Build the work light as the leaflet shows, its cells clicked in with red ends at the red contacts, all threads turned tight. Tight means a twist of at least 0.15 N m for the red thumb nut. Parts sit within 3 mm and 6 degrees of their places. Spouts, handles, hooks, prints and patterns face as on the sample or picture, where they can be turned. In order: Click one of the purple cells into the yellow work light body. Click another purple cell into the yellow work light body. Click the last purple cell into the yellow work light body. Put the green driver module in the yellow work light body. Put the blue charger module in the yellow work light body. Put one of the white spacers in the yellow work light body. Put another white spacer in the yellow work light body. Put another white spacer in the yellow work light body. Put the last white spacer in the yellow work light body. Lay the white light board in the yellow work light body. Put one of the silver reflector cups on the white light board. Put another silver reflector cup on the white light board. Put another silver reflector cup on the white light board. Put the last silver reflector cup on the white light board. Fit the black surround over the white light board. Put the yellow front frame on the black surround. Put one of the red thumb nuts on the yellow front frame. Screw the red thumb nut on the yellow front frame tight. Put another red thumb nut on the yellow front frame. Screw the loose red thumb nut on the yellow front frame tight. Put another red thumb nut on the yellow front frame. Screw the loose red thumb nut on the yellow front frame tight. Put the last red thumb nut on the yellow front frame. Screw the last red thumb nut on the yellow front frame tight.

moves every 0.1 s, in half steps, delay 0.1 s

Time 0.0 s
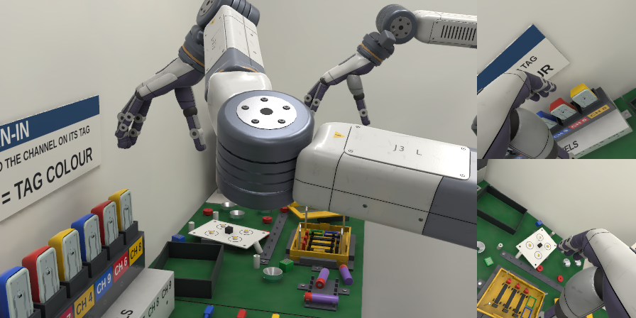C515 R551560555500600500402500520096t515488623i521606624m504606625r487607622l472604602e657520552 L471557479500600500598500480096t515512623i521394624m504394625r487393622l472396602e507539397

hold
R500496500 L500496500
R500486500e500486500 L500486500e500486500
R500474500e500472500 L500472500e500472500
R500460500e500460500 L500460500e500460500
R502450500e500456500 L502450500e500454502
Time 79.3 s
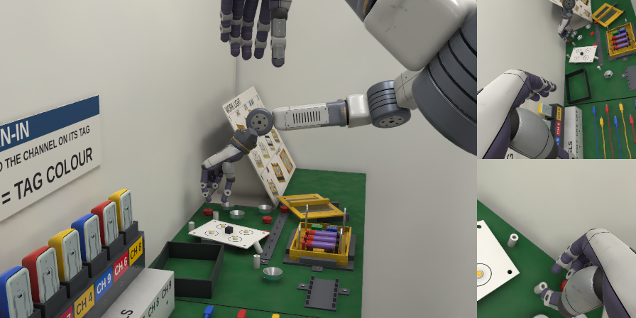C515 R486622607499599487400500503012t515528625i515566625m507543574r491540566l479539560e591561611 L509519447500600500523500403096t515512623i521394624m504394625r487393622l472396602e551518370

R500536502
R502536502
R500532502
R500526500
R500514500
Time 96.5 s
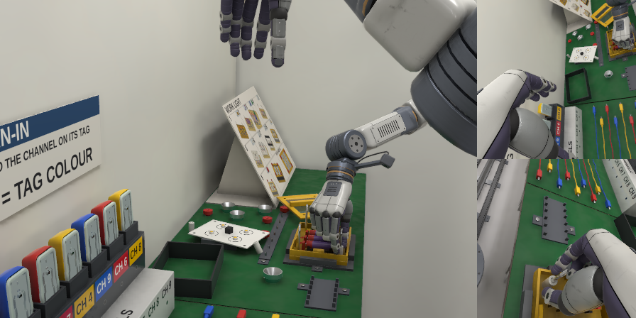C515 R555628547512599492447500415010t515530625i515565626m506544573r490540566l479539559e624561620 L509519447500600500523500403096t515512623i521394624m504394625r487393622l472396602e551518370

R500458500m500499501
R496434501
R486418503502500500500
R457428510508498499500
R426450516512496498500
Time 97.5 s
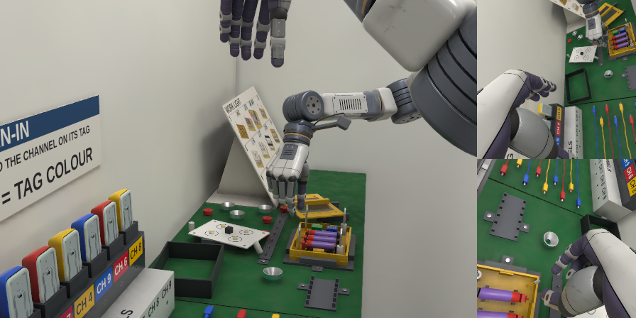C515 R529609554513599505451511413012t515528625i515565626m506543575r490540566l479539559e603559617 L509519447500600500523500403096t515512623i521394624m504394625r487393622l472396602e551518370

R400514522516494499500
R428540517512496500500
R457562510508498501500
R485564505
R496544501
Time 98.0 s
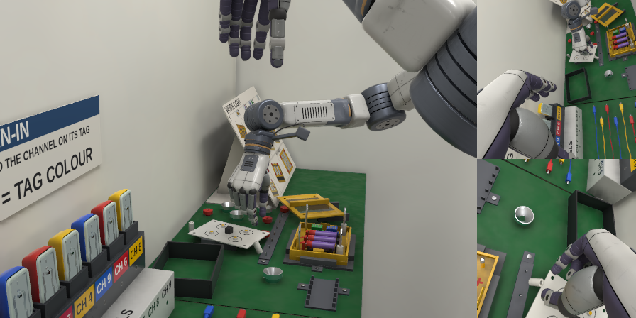C515 R511618558514598515454520413012t515528625i515565626m506543575r490540566l479539559e587562607 L508519447500600500523500403096t515512623i521394624m504394625r487393622l472396602e551518370

R502524500
hold
hold
hold
hold
R498508502492502489500
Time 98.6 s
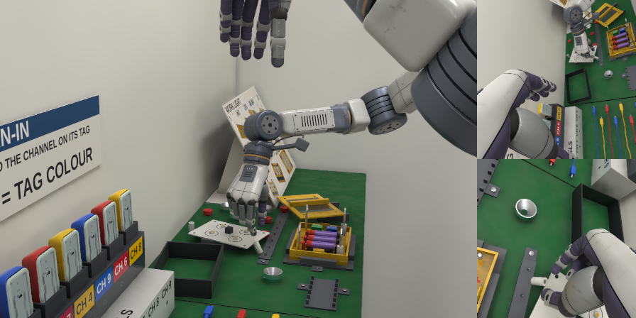C515 R511622558513598515454520414012t515528625i515565626m506543575r490540566l479539559e587564606 L509519447500600500523500403096t515512623i521394624m504394625r487393622l472396602e551518370

R495516505482506477500
R491520506471510465500
R491522506466512458500
R491524506468512459500
R494526503473510466500
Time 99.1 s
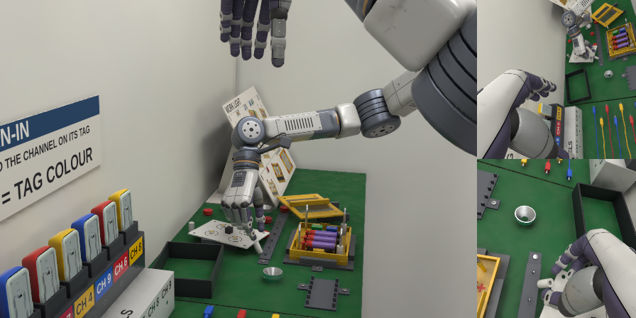C515 R510625559535594497453515413012t515528625i515565626m506543575r490540566l479539559e581565600 L509519447500600500523500403096t515512623i521394624m504394625r487393622l472396602e551518370

R498526502484504481500
R500528502
R502520502
hold
hold
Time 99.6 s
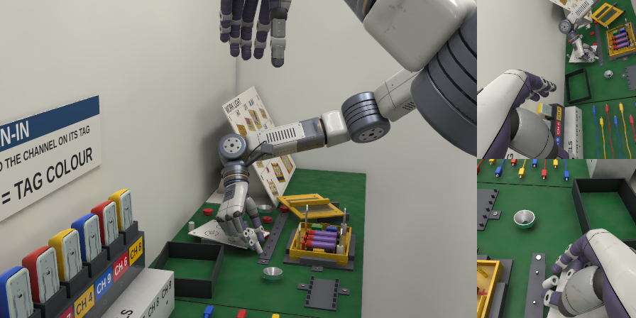C515 R510631558549586484452511413012t515528625i515565626m506543575r490540566l479539559e574566592 L509519447500600500523500403096t515512623i521394624m504394625r487393622l472396602e551518370

R500500500
hold
Rt500507500i501493500
hold
Rt500507499i501492499
Rt500506499i501493499
Rt500503499i500496499
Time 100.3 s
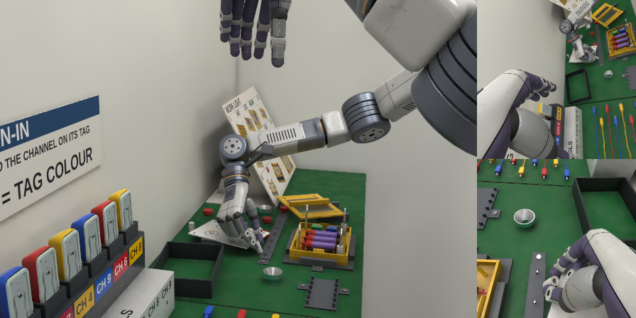C515 R510631558548586485451512413003t515534625i516559626m506543574r490540566l479539559e574566592 L509519447500600500523500403096t515512623i521394624m504394625r487393622l472396602e551518370

Rt501507498i501493498m500500498r500500498l500500499
Rm500500497r500500497l500500497
Rt501508498i501492498m500500497
Rm500500497r500500497l501501497
hold
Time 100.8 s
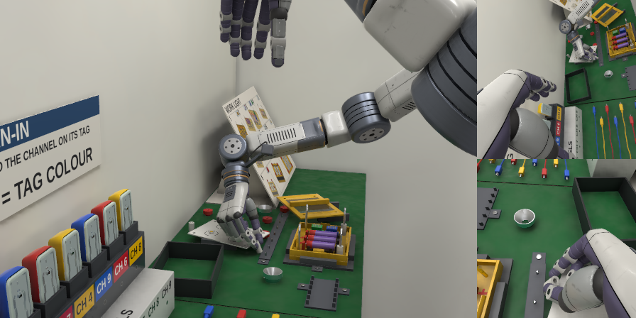C515 R510631558548586485451512413001t515535624i516557626m506543572r490540563l479539557e574566592 L509519447500600500523500403096t515512623i521394624m504394625r487393622l472396602e551518370

Rm500500497r500500497l500501498
R500496500
R500482500m500500497r500501498l500501498
R500462500
R500436500
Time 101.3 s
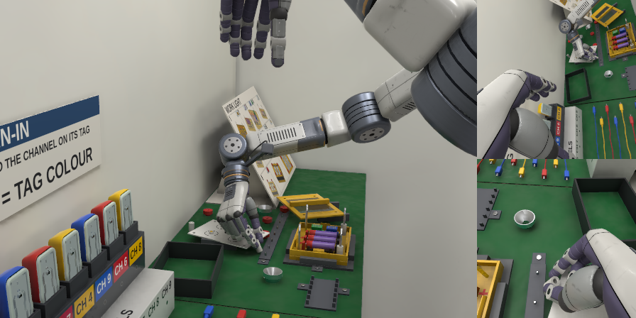C515 R510630558549586485451512413001t515535624i516557626m506543568r490540560l479540554e574566593 L509519447500600500523500403096t515512623i521394624m504394625r487393622l472396602e551518370

R504418499500496502500t500507498m500501498r499501499
R523416492503482514500e527478548
R546426483503464528500
R573442476501452538500t501508498r500501499
R589458473499450541500i501492497
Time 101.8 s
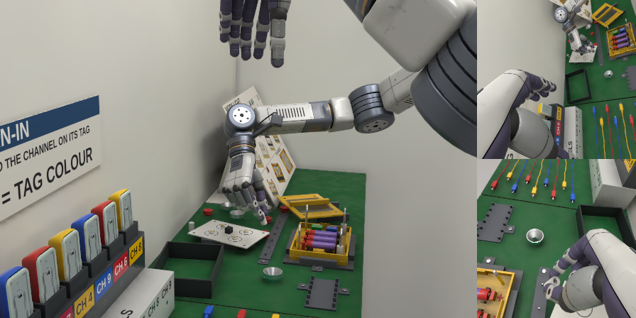C515 R514612557541591492461509408001t515535624i516557626m506545565r490542558l479541553e580562603 L508519447500600500523500403096t515512623i521394624m504394625r487393622l472396602e551518370

R593472475497452537500m500500499l500500499
R583482478494458532500
R556500486495474517500
R529514491497488507500
R508514497
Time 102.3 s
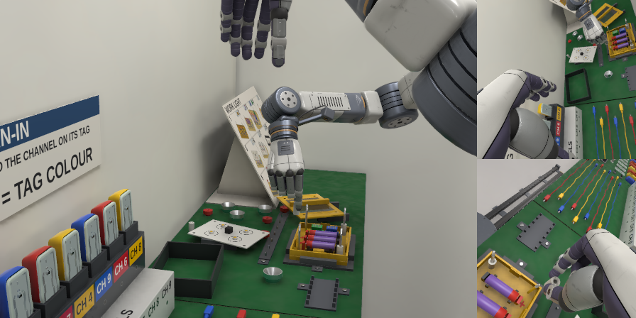C515 R533606552514599500495501400001t515535625i516557626m506545565r490542558l478541552e596562613 L509519447500600500523500403096t515512623i521394624m504394625r487393622l472396602e551518370

hold
R500502500
hold
hold
R502512498
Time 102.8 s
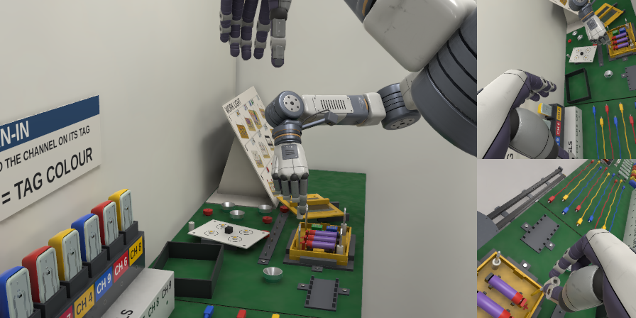C515 R534608552514599500497500400001t515535625i516557626m506545565r490542558l478541552e597562613 L509519447500600500523500403096t515512623i521394624m504394625r487393622l472396602e551518370

R502524498
R502530498
R500528500
R500538500
R500552500
